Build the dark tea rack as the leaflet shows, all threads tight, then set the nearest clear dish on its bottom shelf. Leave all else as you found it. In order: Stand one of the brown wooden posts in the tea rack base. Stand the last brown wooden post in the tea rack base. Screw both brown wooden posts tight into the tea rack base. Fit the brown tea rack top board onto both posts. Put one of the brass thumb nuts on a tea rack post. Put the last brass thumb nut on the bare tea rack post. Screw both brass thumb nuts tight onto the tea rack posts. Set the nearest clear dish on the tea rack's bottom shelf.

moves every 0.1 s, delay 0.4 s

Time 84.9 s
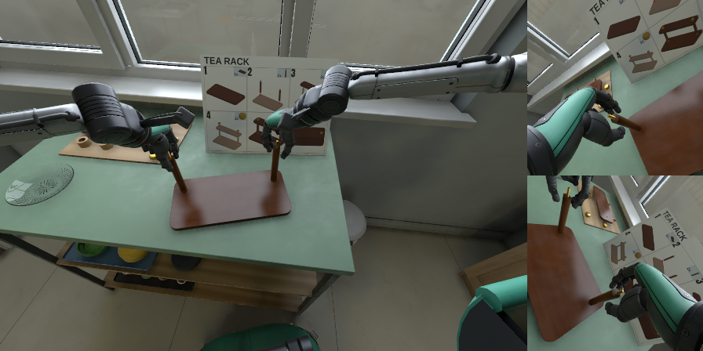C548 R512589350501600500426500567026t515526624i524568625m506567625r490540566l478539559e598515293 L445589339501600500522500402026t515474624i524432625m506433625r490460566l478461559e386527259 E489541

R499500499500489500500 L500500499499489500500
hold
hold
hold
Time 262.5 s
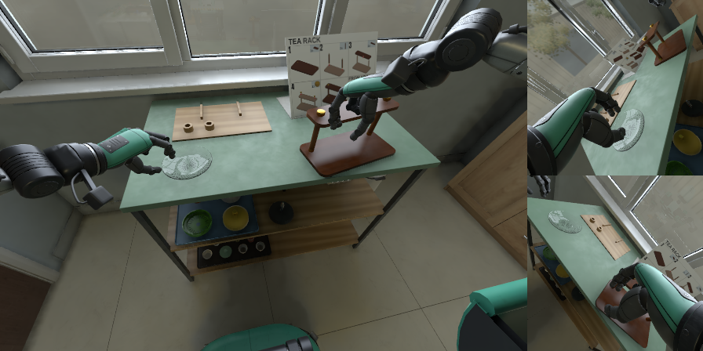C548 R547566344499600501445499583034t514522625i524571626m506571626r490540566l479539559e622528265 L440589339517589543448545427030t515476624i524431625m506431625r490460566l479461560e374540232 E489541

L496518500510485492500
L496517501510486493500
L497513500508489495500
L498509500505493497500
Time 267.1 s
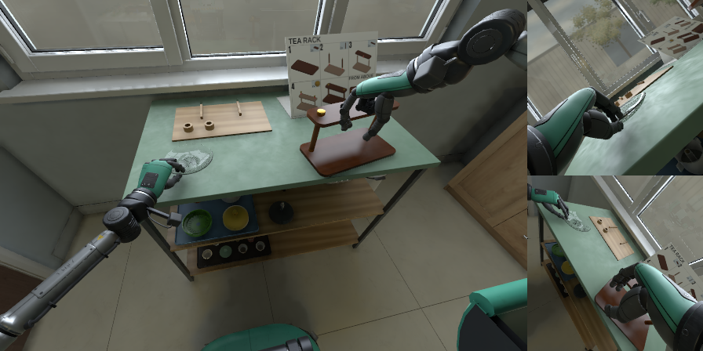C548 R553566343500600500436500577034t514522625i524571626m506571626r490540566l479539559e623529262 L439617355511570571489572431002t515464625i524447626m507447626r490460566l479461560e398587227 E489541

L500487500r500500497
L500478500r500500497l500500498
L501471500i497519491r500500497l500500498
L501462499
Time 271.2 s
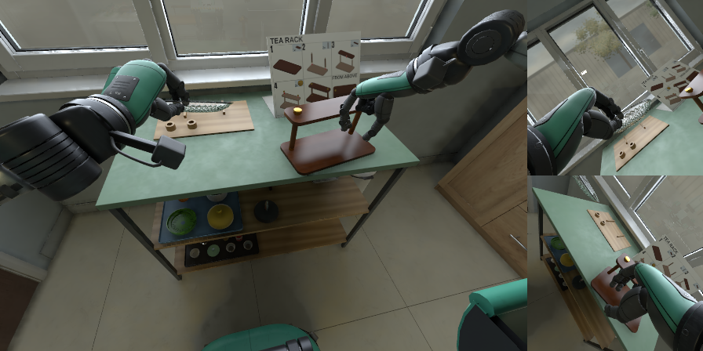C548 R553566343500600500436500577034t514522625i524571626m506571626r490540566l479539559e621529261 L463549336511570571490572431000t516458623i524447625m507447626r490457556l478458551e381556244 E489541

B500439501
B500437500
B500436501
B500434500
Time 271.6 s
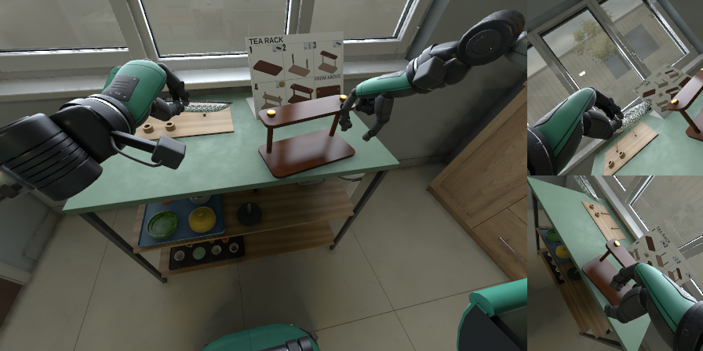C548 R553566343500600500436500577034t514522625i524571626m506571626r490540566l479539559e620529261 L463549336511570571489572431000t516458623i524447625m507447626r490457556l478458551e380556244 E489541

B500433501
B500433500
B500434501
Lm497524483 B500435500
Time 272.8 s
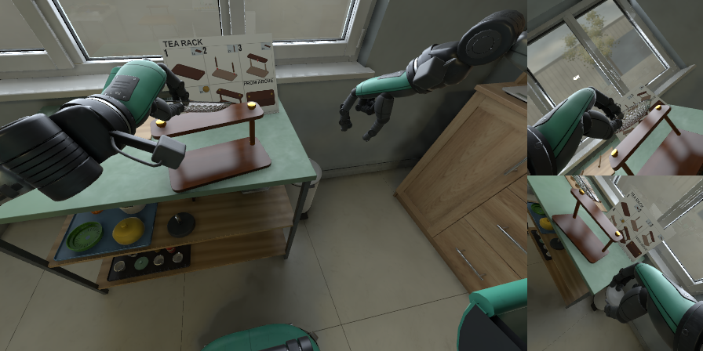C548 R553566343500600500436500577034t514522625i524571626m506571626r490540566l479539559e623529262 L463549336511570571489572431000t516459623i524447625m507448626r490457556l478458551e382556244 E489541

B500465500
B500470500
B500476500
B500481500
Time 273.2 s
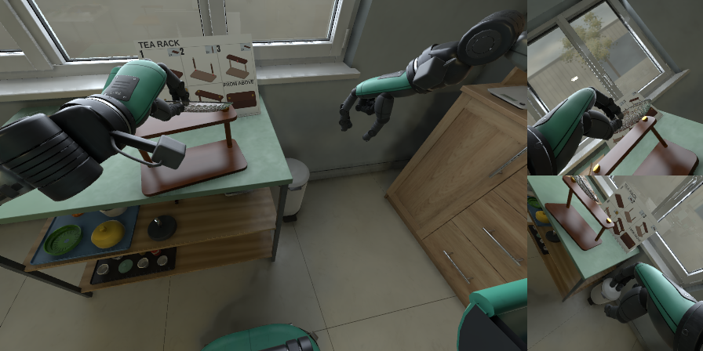C548 R553566343500600500436500577034t514522625i524571626m506571626r490540566l479539559e621529261 L462549336510570571489572431000t516459623i524447625m507448626r490457556l478458551e380556244 E489541

B500487500
B500493500
hold
hold
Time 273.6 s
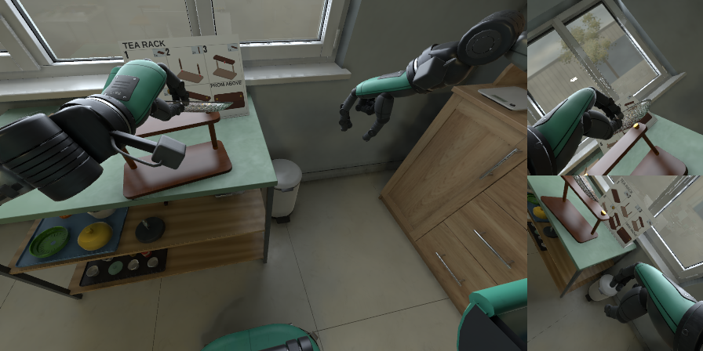C548 R553566343500600500436500577034t514522625i524571626m506571626r490540566l479539559e621529262 L462549336510570571489572431000t516459623i524447625m507448626r490457556l478458551e381556244 E489541

hold
Lt504467482i494521489m497524482
hold
hold
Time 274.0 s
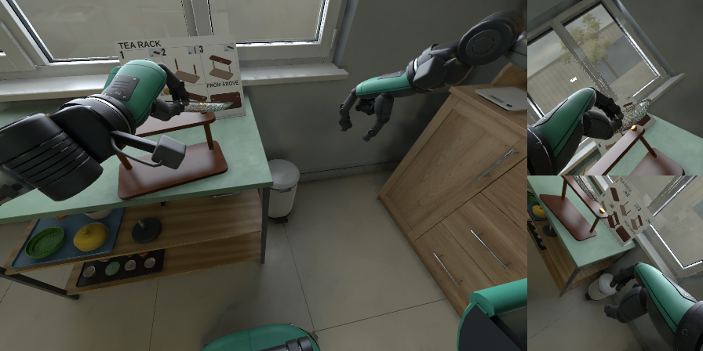C548 R553566343500600500436500577034t514522625i524571626m506571626r490540566l479539559e623529262 L463549336511570571489572431000t516459623i524447625m507448626r490457556l478458551e382556244 E489541

hold
hold
L497505498500499500500
L494513497
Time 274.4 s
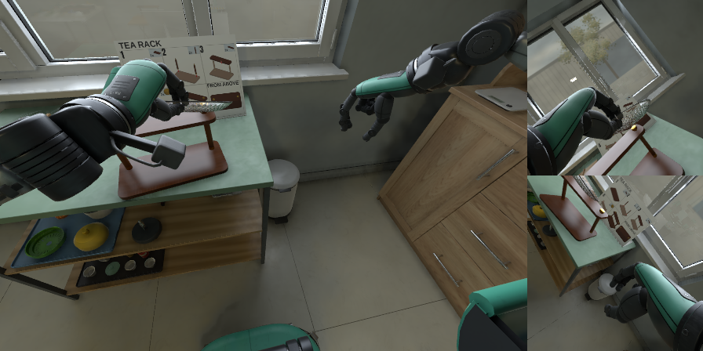C548 R553566343500600500436500577034t514522625i524571626m506571626r490540566l479539559e623529262 L463549336511570571489572431000t516459623i524447625m506448625r490457556l478458551e382556244 E489541

L487525494500497500500
L481536492500495500500
L477545490500494500500
L476549489500494500500
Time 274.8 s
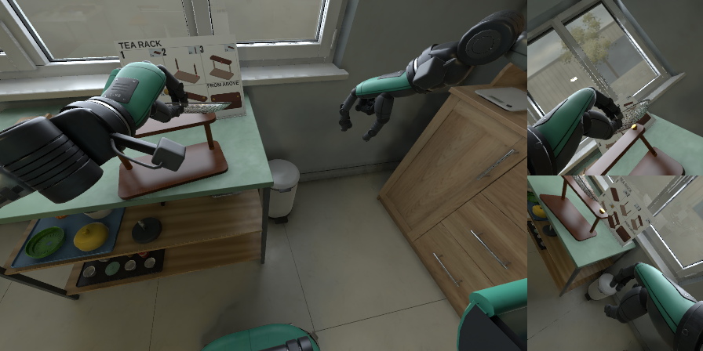C548 R553566343500600500436500577034t514522625i524571626m506571626r490540566l479539559e623529262 L462550336510570571490572431000t516459623i523447625m506448625r490457556l478458551e382556244 E489541

L475550489500494500500e494501471
L475549489500494500500e496500475
L476547490500494500500e498501479
L479542491500494500500e500503483
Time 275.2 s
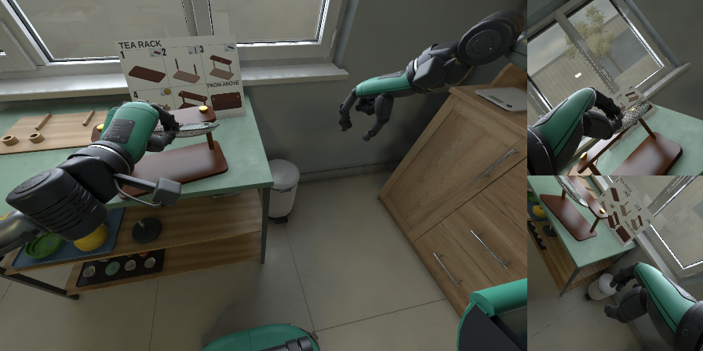C548 R553566343500600500436500577034t514522625i524571626m506571626r490540566l479539559e623529262 L454565332505570571494572430000t516459623i523447625m506448625r490457556l478458551e380559234 E489541

L485530493500496500500e500502490
L491518495500497500500
L496509498
L498503500
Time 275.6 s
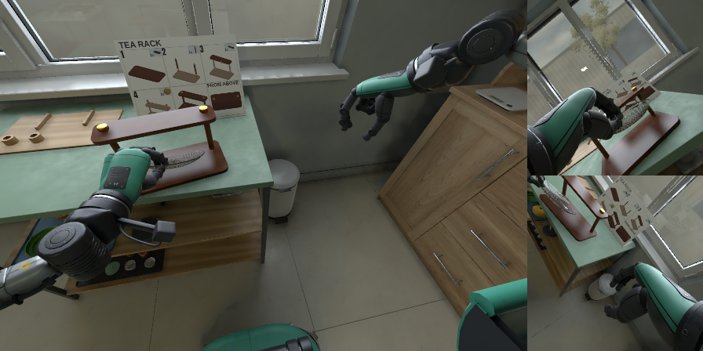C548 R553566343500600500436500577034t514522625i524571626m506571626r490540566l479539559e623529262 L444585328500570572500572430000t516459623i523447625m506448625r490457556l478458551e378559223 E489541

L499501500
hold
hold
L498501506
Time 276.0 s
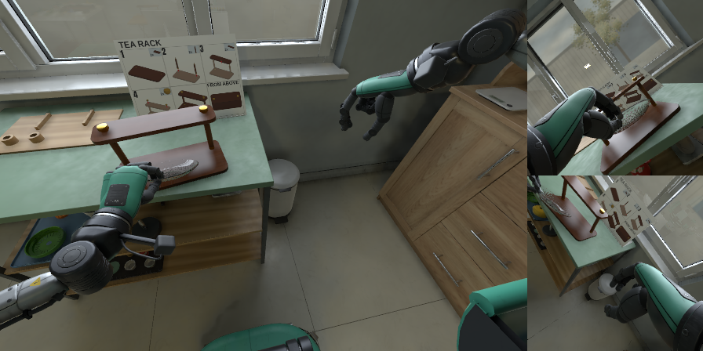C548 R553566343500600500436500577034t514522625i524571626m506571626r490540566l479539559e623529262 L440592326497570572503572430000t516459623i523447625m506448625r490457556l478458551e378560220 E489541

L494503513
L489506524
L486508532
L485508536t503467482
L486507534
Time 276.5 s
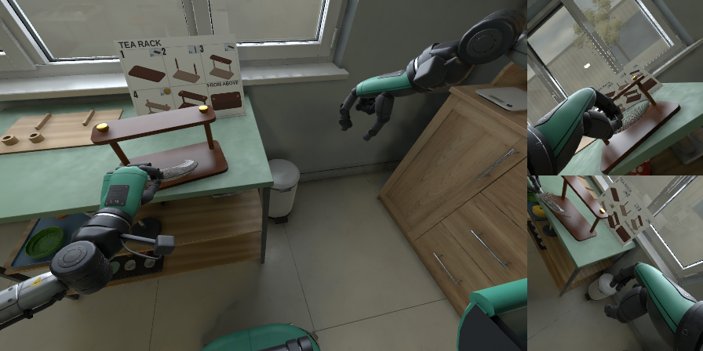C548 R553566343500600500436500577034t514522625i524571626m506571626r490540566l479539559e623529262 L440592327497570572503572430000t516459623i523447625m506448625r490457556l478458551e378560220 E489541

L488510528
L490514522e507507512
L494519513
L497522506
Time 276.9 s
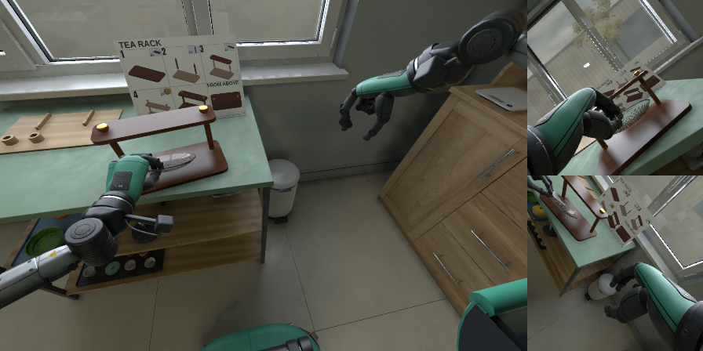C548 R553566343500600500436500577034t514522625i524571626m506571626r490540566l479539559e623529262 L435596339497570571503572430000t516459623i523447625m506448625r490457556l478458551e380564225 E489541

L500525501
L500522500
L500519500
L500514500
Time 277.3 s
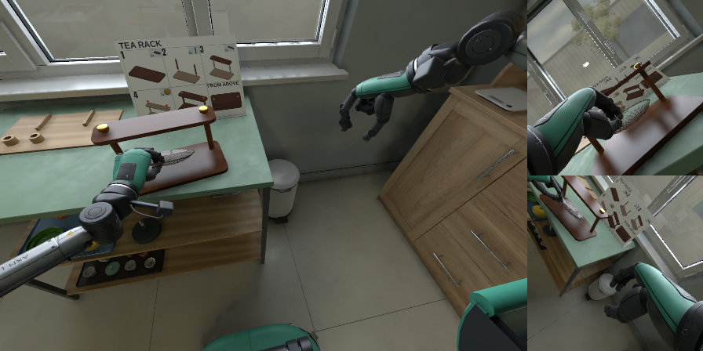C548 R553566343500600500436500577034t514522625i524571626m506571626r490540566l479539559e623529262 L431602348497570572503572430000t516459623i523447625m506448625r490457556l478458551e383568230 E489541

L500511500
L500509500
Lt504464480i496518490m497522484
L499502500
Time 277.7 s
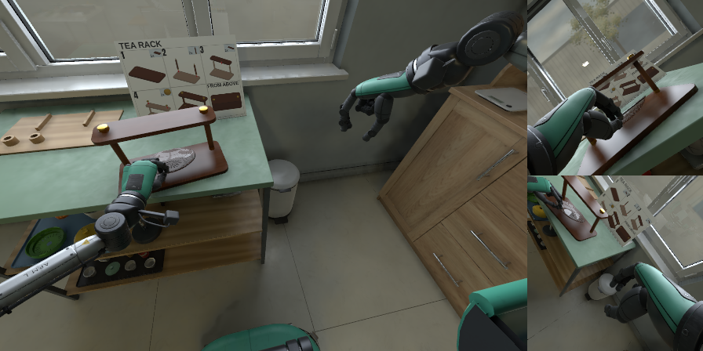C548 R553566343500600500436500577034t514522625i524571626m506571626r490540566l479539559e623529262 L431611349497570572503572430000t515460624i523448625m506449624r490457556l478458551e386572230 E489541

hold
hold
hold
hold
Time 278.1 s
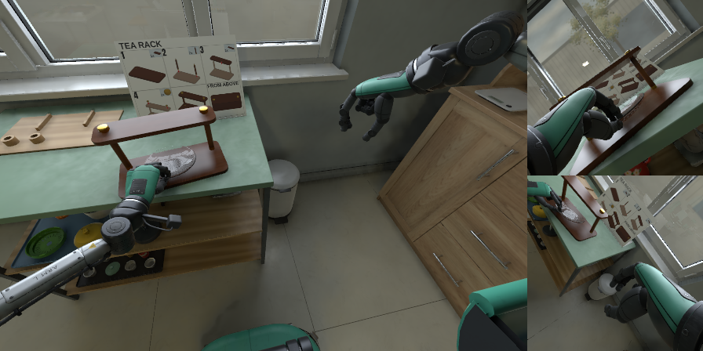C548 R553566343500600500436500577034t514522625i524571626m506571626r490540566l479539559e623529262 L431614349497569572503572431000t515461624i523449624m506449624r490457556l478458551e387574230 E489541

Lt501480492i499509496m499512493
Lt500499500i500501500m500501500
Lt500501500i500499500m501499500
Lt501501500i500498500m503498500
Lt500501499m501497499
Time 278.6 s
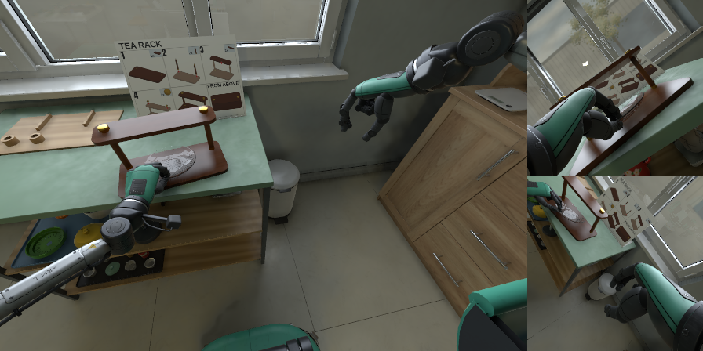C548 R553566343500600500436500577034t514522625i524571626m506571626r490540566l479539559e623529262 L431615349497569572503572431000t515461624i522449624m506449624r490457556l478458551e387574229 E489541

Lt500501499i500497500m501497500
Lt500507500i500491501m500490501r500502504l501502502
L500499499t500509500i500488501m500488501r500501504l500501503
L500499496t500507500i501490501m500490501r500502507l501502506
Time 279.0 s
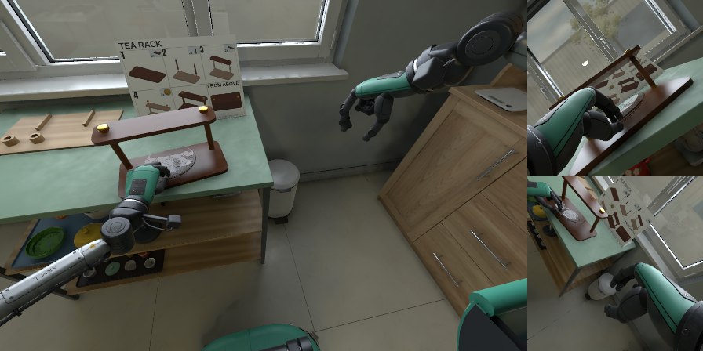C548 R553566343500600500436500577034t514522625i524571626m506571626r490540566l479539559e623529262 L431615349497570572503572430002t515464625i522447624m506448624r490457556l478458551e387574229 E489541

L501498493t500503500r500500504l500501504
L501498491r500500504
L501497490r500500502l500500502
L500497489r500500502e494493495
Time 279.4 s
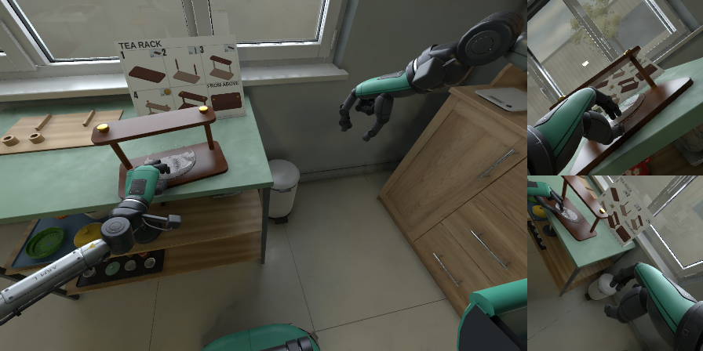C548 R553566343500600500436500577034t514522625i524571626m506571626r490540566l479539559e623529262 L431615348497570572503572430019t515471624i523437625m506437625r490458559l478459553e387574229 E489541

L500496489
L501492486r500500501l501500501
L501488481r500501501
L502480472
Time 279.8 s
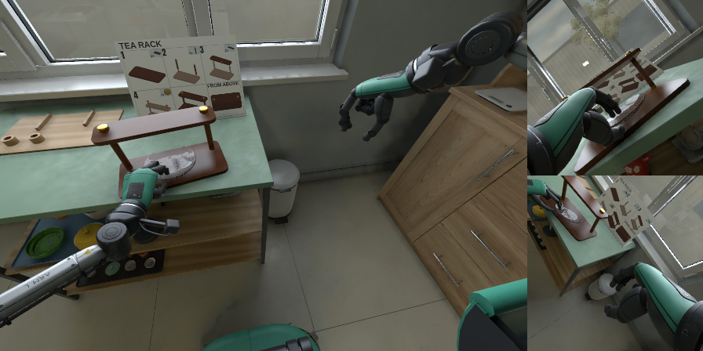C548 R553566343500600500436500577034t514522625i524571626m506571626r490540566l479539559e623529262 L431614345497570572503572430024t515473624i523434626m507434625r490459564l478460557e386573227 E489541

L502474465r500501501l500501501
L502472463
L501475467
L501482476
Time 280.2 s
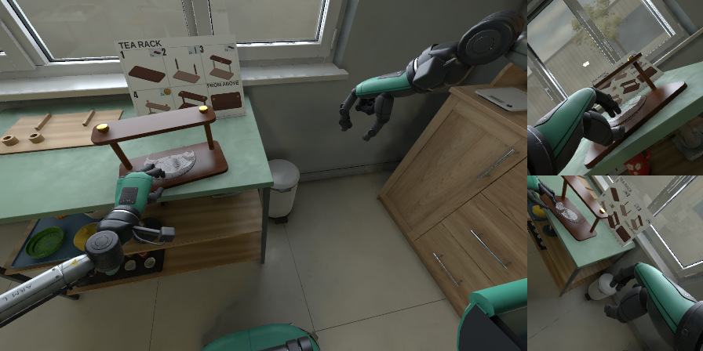C548 R553566343500600500436500577034t514522625i524571626m506571626r490540566l479539559e623529262 L431611339497570572503572430024t515473624i523434626m507434625r490459565l479460559e383569224 E489541

L501488485
hold
L500498498
hold
